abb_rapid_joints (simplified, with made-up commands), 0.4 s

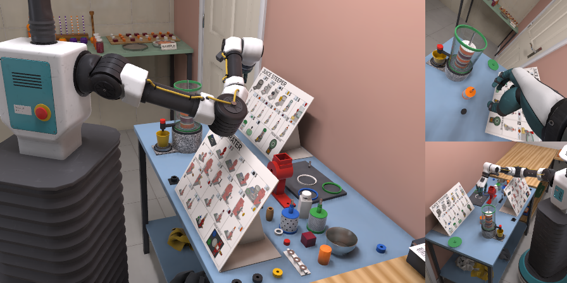R joints 25 68 103 82 -79 -13, 481 -451 283, 2 1 -100, 89 46 2, 36, tips 15 21 124, 23 72 125, 6 73 125, -10 41 66, -21 39 60. Torso joints 331. Base. Camera -982 -674 822, 88 18 -45, 22 -98 4
MoveAbsJ [25.0,68.2,103.3,82.3,-79.0,-12.9], v10, fine, tool0;
g_MoveTo 36.0;
Set_thumb [15.2,21.4,124.2];
Set_index [23.5,72.3,125.1];
Set_middle [6.1,72.6,125.2];
Set_ring [-9.8,40.6,65.6];
Set_little [-21.3,39.3,59.8];
Set_torso [330.7];
Set_base [0.0,0.0,0.0];

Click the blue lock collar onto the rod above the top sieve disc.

MoveAbsJ [25.1,68.0,103.2,82.1,-79.2,-12.9], v200, fine, tool0;
Set_thumb [15.1,21.6,124.2];
Set_index [23.4,72.7,125.0];
Set_middle [5.8,72.7,125.0];
Set_ring [-9.8,40.6,65.4];
Set_little [-20.8,38.6,59.3];
Set_base [-62.6,-46.0,0.8];
